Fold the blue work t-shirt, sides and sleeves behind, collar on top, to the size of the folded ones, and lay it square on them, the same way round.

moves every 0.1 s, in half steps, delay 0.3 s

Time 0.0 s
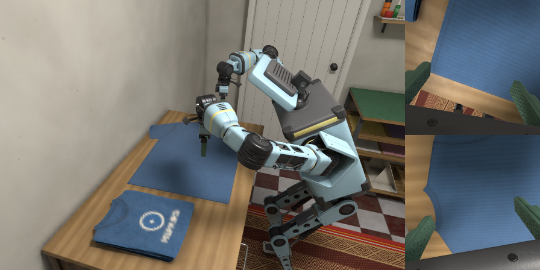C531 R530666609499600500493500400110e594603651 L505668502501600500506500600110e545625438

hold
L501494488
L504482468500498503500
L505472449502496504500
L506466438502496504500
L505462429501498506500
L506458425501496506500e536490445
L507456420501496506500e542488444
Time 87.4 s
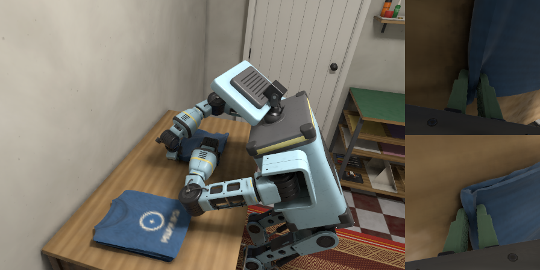C531 R469718550512587549520450584013e519644569 L517718540511586550520449584013e495684439

hold
R498502499499500502495 L498506499497500500494
R498502499499500502495 L498506499497500500494
hold
R498504499498500499500
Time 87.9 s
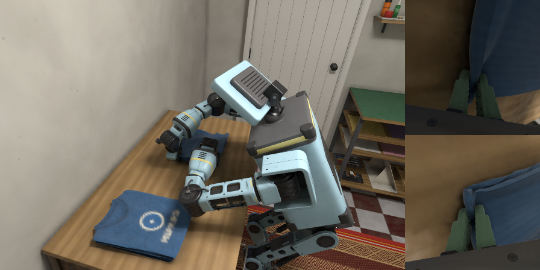C531 R469718549511586549520450584009e519644568 L517718539512586550520449584011e495684438

hold
hold
L498508496
R500498500497496500500 L498500496494496501500
R498490499494492501500 L500494497493494502500
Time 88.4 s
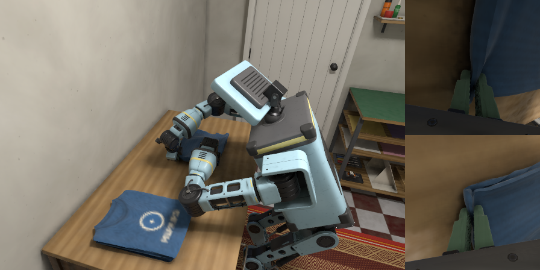C531 R469718549511586549520450584006e519644568 L517718540511586550520449584009e495684438

R498484499493494500500 L501488498493496502500
R498480499494498501500 L501482498
R500478500494500501500 L498476499496500499500
R500476500494500501500 L500476500
R498472499494500501500e506478509 L500474500497500500500
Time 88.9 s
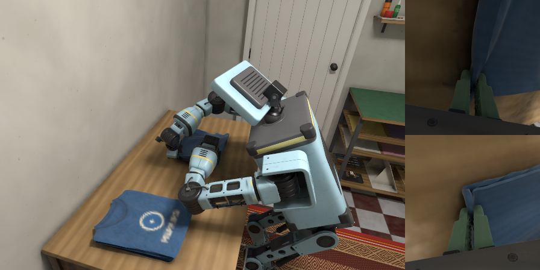C531 R469715549510588546517453586006e519643570 L517716539509588547518452586008e495682439

R498472499494500501500e504478508 L501470498
R498470499494500501500e507480510 L500466497497500500500e498486503
R498466499493500502500 L498466499e491474508
R498460499493500502500 L498462499497500500500
R497456498492502501500 L498456496
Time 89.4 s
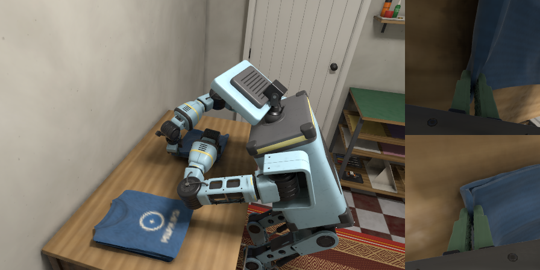C531 R469709549509590542517457588006e521638573 L517709539509589545518454587007e493678441

R495452496492502501500 L496452495499502502500
R495454496492500501500e508474506 L495452494497502500500
R494450495490500503500 L495448496498502499500
R494448495490502503500 L495448494
R492448497489502502500 L493448492497502500500
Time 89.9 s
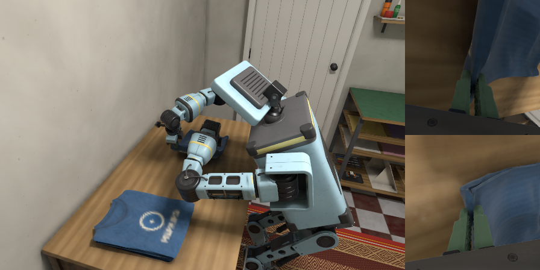C531 R468696548508593535519464591006e523633577 L516697538509590543519456588007e491671443

R492448497489502502500 L493446492
R494448495490502503500 L493448492497502500500
R492448494490502503500e507478498 L493448492
R492450494490502503500e507480498 L492450491497502500500
R492452494490502503500e507482498 L492454491497504500500
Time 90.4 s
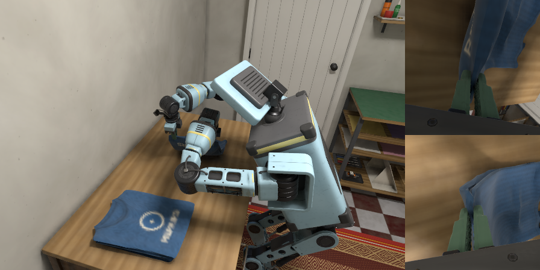C531 R466682547506597525521474594006e525627578 L515682536509591541520458588007e490662444

R491456496489504502500e505484496 L492456491497504500500
R492460494489504502500e504486495 L492458491494502501500
R492460494490504503500 L491458488494504501500
R491460496490504503500 L489460484494504501500
R489460494489506504500 L486460482494506501500
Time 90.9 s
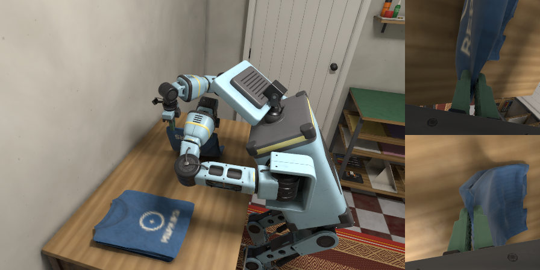C531 R464668546505599516524484596006e526621578 L512669533510592538523460589007e490653445

R489460492488508503500 L484460481493508502500
R488462493488508503500 L483460480493508502500e502462494
R488462493489508504500 L484460478493508502500e502454487
R486464492488510506500e502492494 L482462477493510502500e505450484
R485466494488512506500e501492488 L481466479492512504500e504458488
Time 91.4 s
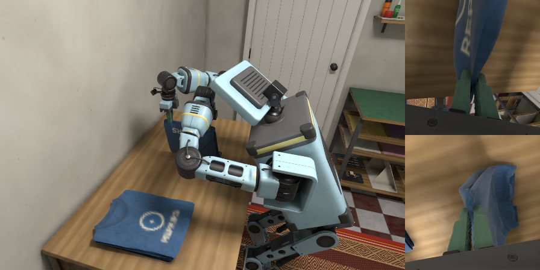C531 R462659544503600507529493596006e527619576 L509659530510594533527465590007e490645446

R485468496489512504500 L479468477492512504500e507456490
R487468498489512504500 L479468477490512503500e510452487
R487470498488512506500 L477470478489512504500e511452488
R487476500488512506500 L479474482491512506500e512456491
R492488501 L487486490e508474493
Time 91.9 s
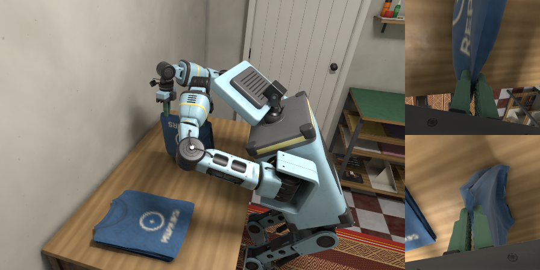C531 R458648542498600494539506592005e527616573 L503648523511596525538473588007e491633442

L495496496
hold
R500498500
hold
R500500500500502500500
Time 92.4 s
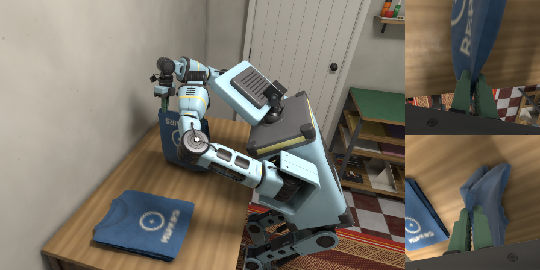C531 R456644542495599488544513589005e527615572 L500644520510598519544479587007e493624440

hold
hold
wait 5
R494488501496506502500 L490488490496506502500e506480495
R487478500494514505500 L479476482494514505500e512464494
R486476502491518508500 L471474479491516506500e515460496
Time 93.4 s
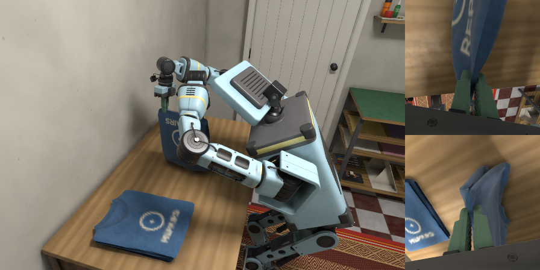C531 R456644542495599488545513588005e527615571 L500644520510598519544478587007e493624440

R485480506490518507500 L468480479490518507500e517460498
R483480512490518507500 L466482482490520507500e517464500
R483482510488520509500 L463482483488520509500e518466506
R483484510488522509500 L460482483488520509500e515474514
R484484511490522510500 L460484483490522510500e510484513
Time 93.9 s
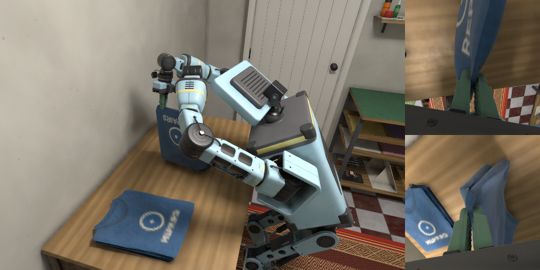C531 R453639543489598483554520581005e528614571 L494639515508599512555486582007e496616439

R483484512490522510500 L458486483489522512500
R483486512490522510500 L458486483489522512500
R484488511492524511500 L456488485492522511500e510482510
R483490510492522511500 L455490487492522511500e514478505
R484490508492520511500 L457488488490522513500e511486508
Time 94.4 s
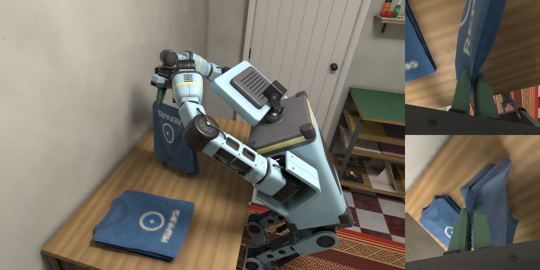C531 R449635545478595477566532568005e530613576 L484635511502600502569497572007e500610442

R484492508492520511500 L457490488490520513500e508492509
R486492509493522512500 L457492488493520512500
R487492508494522511500 L457492488492520514500
R486492505494520511500 L454494488491520516500
R485494504496520512500 L454494491492522517500
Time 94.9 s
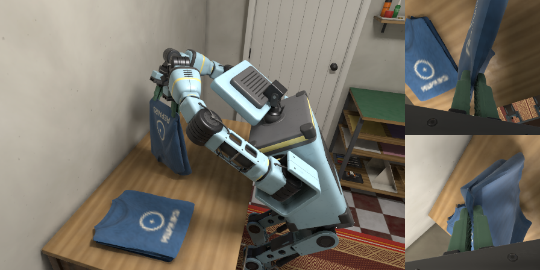C531 R444632548464590475574544550005e533613582 L472632507491599494582511556007e502607444

R485494506496522512500 L453494490492522517500
R486492505496522509500 L453492490493522520500
R486494505497522510500e508488503 L453494493493522520500
R485494504497520510500e508484499 L452494491494520518500
R485494504498520509500e505490496 L450494493496520519500
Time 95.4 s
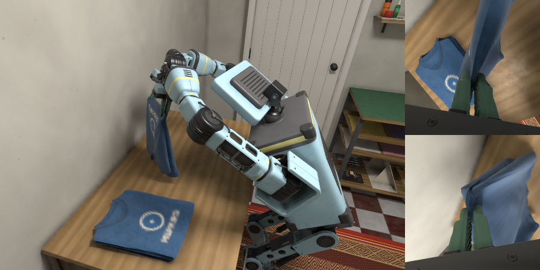C531 R440630549448583480577555531005e535612587 L458630504475596490589527536007e503607445

R486494502498520509500e501494496 L452494494497520520500
R487498500498520509500e502492494 L454496495497520520500
R486498502498520509500 L455496497496518519500
R486496502501518508500 L457496498497516518500
R484496501501516508500 L458496499500516517500
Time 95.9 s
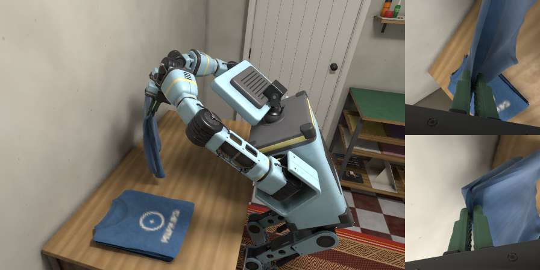C531 R436629550438578489577563514005e537609587 L445629502456589492588545516007e502607442

R484498501500514507500 L458498499501516516500
R484498501500514507500 L460498500499514514500
R484500501501514506500 L464498501500512513500
R483500502501512506500 L466500502500512513500
R483500502501510506500 L466500502499512512500
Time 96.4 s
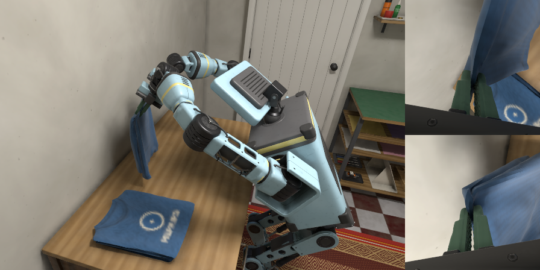C531 R432628551432573499573568501005e536608584 L433628501442581499581558502007e500609438

R484500501501510506500 L466500502500510510500
R484500501501510506500 L466498502502510511500
R484498501501510506500 L469498502502510511500
R484500501499510504500 L470498500501508508500
R483500502499510504500 L469498502501508508500
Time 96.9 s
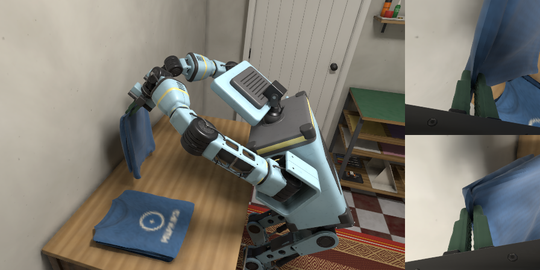C531 R427628551428569507569572494005e534608579 L423628502434575506574567493007e498612437

R484500501502508504500 L470500503501508508500
R486498502502508504500 L473500503501508508500
R485500504502508504500 L473498503501506508500
R483500502500506503500 L473498503501506508500
R483500502500506503500 L475500504501506506500
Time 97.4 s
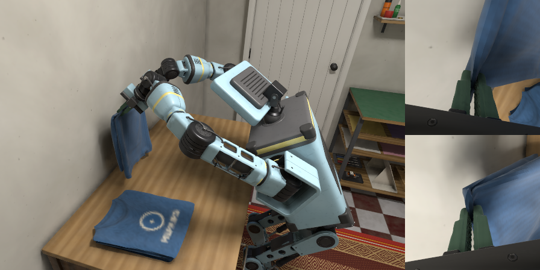C531 R423628551426566513565575488005e532609574 L415628503429569512568572488007e497615437

R484500501 L478500503501504506500
R490500503 L488500503
hold
L500498500
hold
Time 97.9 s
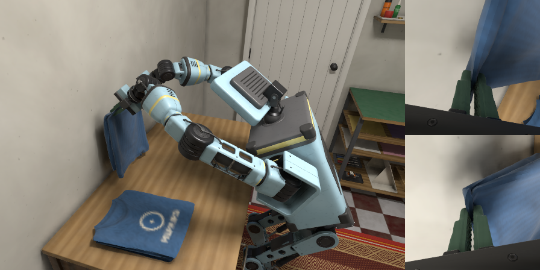C531 R418628551425564517563577485005e529611569 L407628503426565517563576486007e496618439

hold
hold
hold
hold
hold
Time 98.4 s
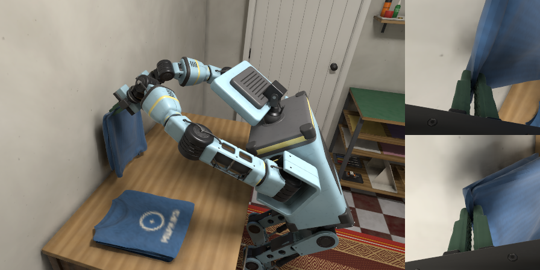C531 R418628552425564517563577486005e529611569 L407628504425564517562577485007e496618439

hold
hold
hold
hold
hold
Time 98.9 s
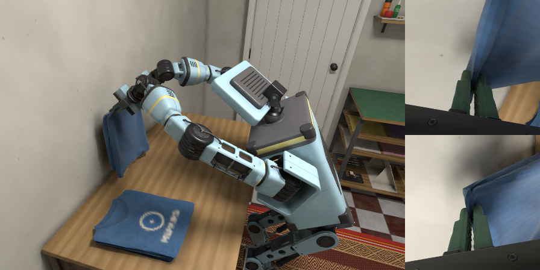C531 R418628552425564517563577486005e529611569 L407628504425564517562577486007e496618439

hold
hold
hold
hold
hold
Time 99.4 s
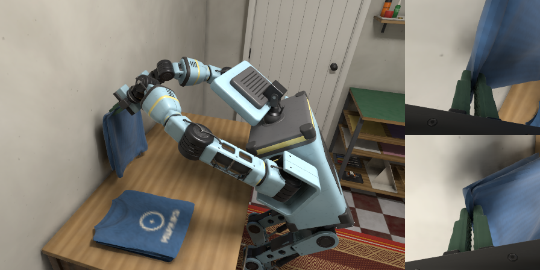C531 R418628552425564517563577486005e529611569 L407628504425564517562577486007e496618439

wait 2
B500503500
B500508500
B499513500
B499517500
B499521500
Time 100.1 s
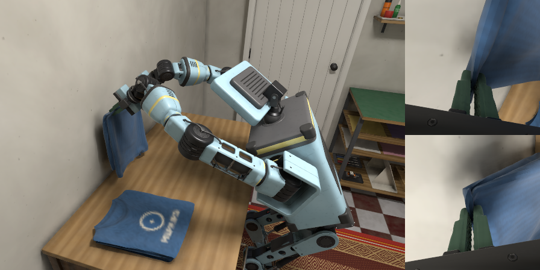C531 R418628551425564517563577485005e529611568 L407628503425564517562577485007e495618438

B499524500
B498527500
B498530500
B498533500
B498534500
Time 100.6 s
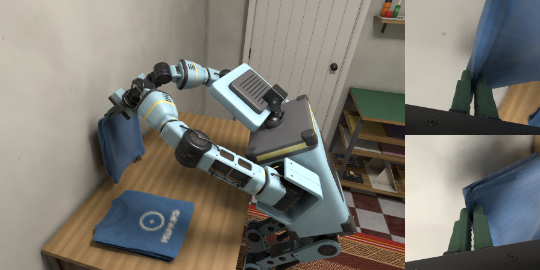C531 R416628540425564517563577486005e527611559 L405628492425564517562577485007e494618429

B498536500
B498537500
B498537500
B498537500
B498536500
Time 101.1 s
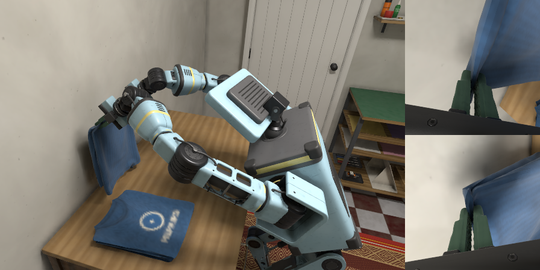C531 R413628521425564517563577486005e524611541 L402628473425564517562577485007e491618411

B498535500
B499534501
B499532500
B498529500
B498525500
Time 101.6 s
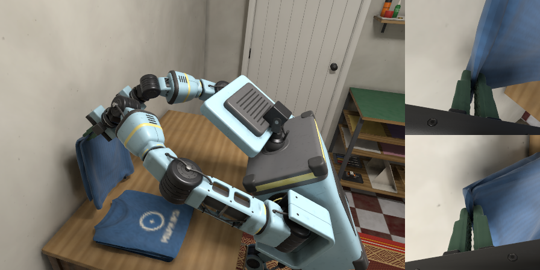C531 R409628501425564517563577486005e520611521 L398628453425564517562577486007e487618391

B499522500
B499519500
B499515500
B500510500
B500506500
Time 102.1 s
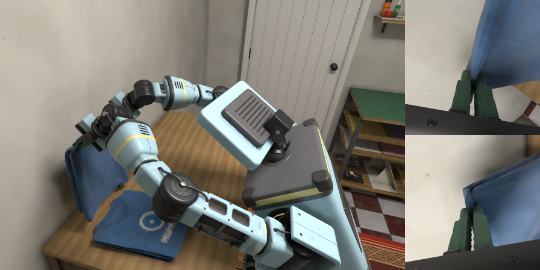C531 R407628487425564517563577486005e518611505 L396628439425564517562577486007e484618376

hold
hold
hold
hold
hold
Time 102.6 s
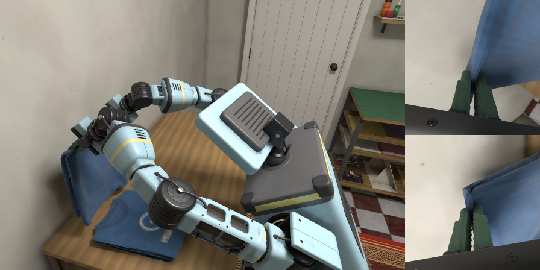C531 R406628483425564517563577486005e517611500 L395628435425564517562577486007e483618371

hold
hold
hold
hold
L500500500
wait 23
R496502489 L496500489
R491502478 L491502478500500500500
R489504474 L487504473
R491504476 L489504474
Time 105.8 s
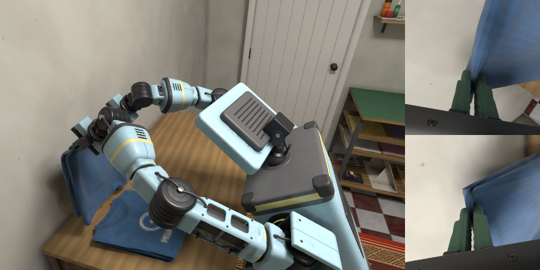C531 R406628483425564517563577486005e517611500 L395628435425564517562577486007e483618371

R491504481 L491504478
R492504484 L493506482
R494506485 L492508484
R495508486 L494506485
R496508489 L496506489
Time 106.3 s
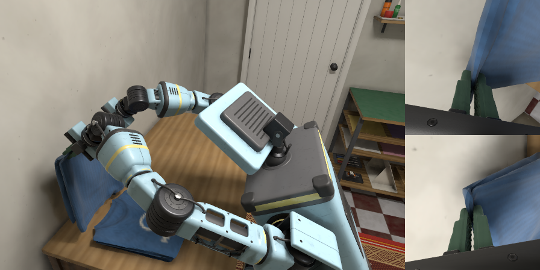C531 R403629477425564517563577486005e514614494 L392629429425564517563577486007e483619366

R498506493 L499506492
R499506494 L499508494
R501508496 L499508494
R500510497 L498510496
R498510499 L500510497
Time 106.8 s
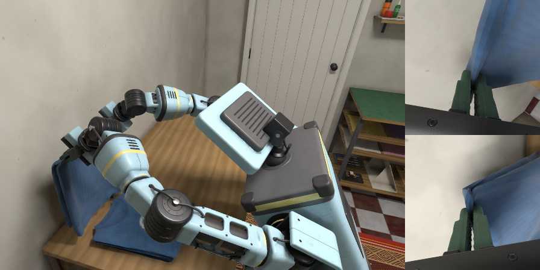C531 R402631474425564517563577486005e513615490 L391631426425564517563577486007e482620363

R501512498 L501512498
R501514498 L501514496
R501514498 L502514497
R503514500 L501512498
L501508498
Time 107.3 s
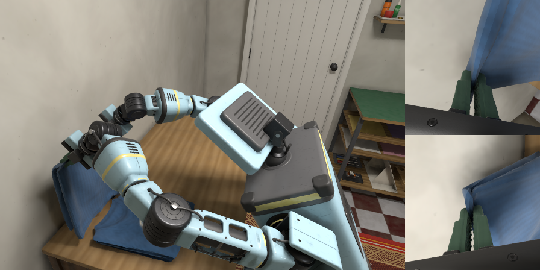C531 R402634473425564517563577486005e513616491 L391634425425564517563577486007e481622361

R502502501
hold
L500498500
hold
B498500500
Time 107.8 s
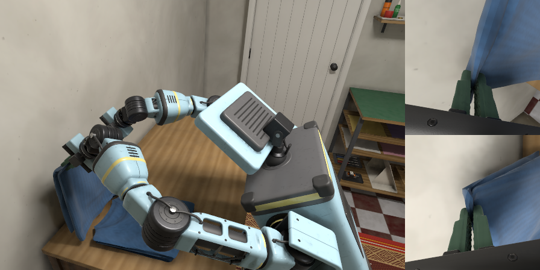C531 R402637473425564517563577486005e513616493 L391637424425564517563577486007e481623359

B487500500
B472500500
B460500500
B456500500
B462500500
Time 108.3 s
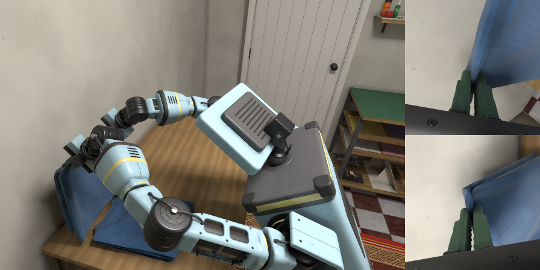C531 R404638472426565517563576485005e515616493 L393638424426565517563576486007e483623359

B477500500
hold
hold
hold
hold
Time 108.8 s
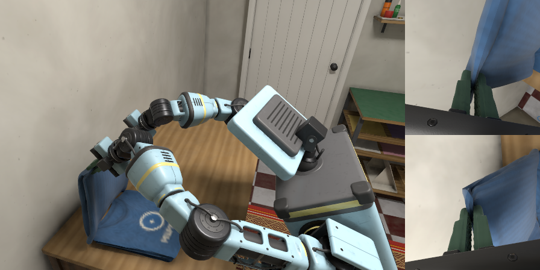C531 R425636467425564517562577486005e534616488 L414636419425564517562577486007e502623355

hold
hold
hold
hold
hold
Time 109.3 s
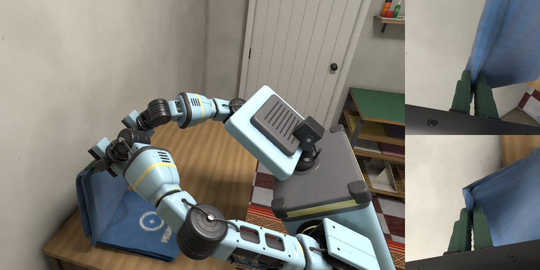C531 R423636468425564517563577486005e533616488 L412636420425564517563577486007e501623355

hold
hold
R500500500
hold
hold
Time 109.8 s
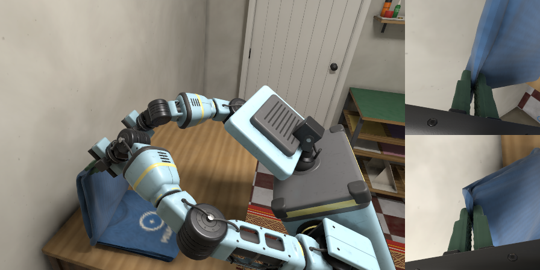C531 R423637468425564517563577486005e533616488 L412637420425564517563577486007e502623355

hold
hold
hold
hold
hold
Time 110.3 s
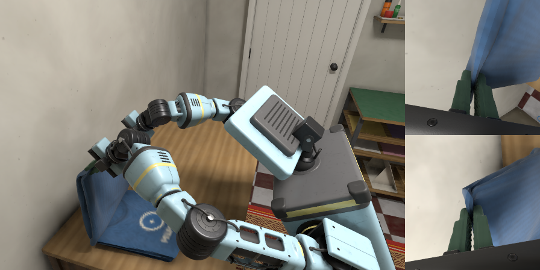C531 R423637468425564517563577486005e533616488 L412637420425564517563577486007e502623355

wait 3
R508510499 L508510499498500499500
R515520496500500497500 L515520496500500497500
R518522496 L519524494500500497500
R520522497 L519524494
R521524495500502497500 L521526495500500497500
